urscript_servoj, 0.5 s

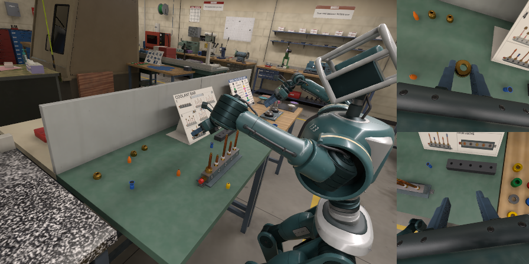R joints 83 100 -57 119 -78 74 2, 400 -405 264, 58 21 -79, 35 -94 1, 50. L joints 112 19 -115 98 -120 64 92, 589 49 165, 72 1 -69, 1 -100 0, 29. Torso joints 372. Base. Camera 116 833 586, 46 -78 -42, -83 -54 10
servoj([1.4511, 1.7368, -1.0011, 2.0812, -1.3551, 1.2873, 0.0346]) # right
rq_move(139) # right
servoj([1.9549, 0.3271, -2.0034, 1.7118, -2.0981, 1.1252, 1.6075]) # left
rq_move(189) # left
set_torso([0.372])
set_base([0.000, 0.000, 0.0000])

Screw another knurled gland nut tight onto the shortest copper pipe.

servoj([1.4505, 1.7375, -1.0021, 2.0825, -1.3562, 1.2856, 0.0350]) # right
servoj([2.1411, 0.3374, -1.8956, 2.0496, -1.9183, 1.4307, 1.8895]) # left
rq_move(255) # left
set_base([0.000, 0.000, 0.0004])
